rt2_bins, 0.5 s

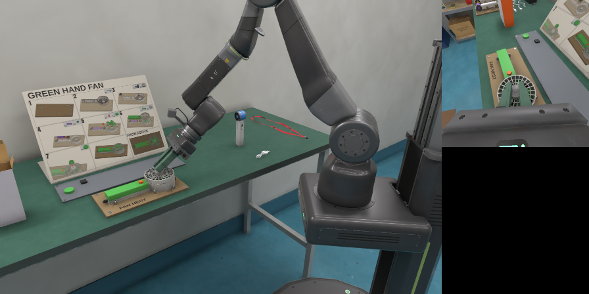R 600 -23 871, 66 35 -66, 47 -88 0, 13. Base. Camera 312 840 1335, 11 -91 -41, -99 -12 0

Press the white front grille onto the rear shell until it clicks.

0 126 128 114 128 128 128 224 128 128 128
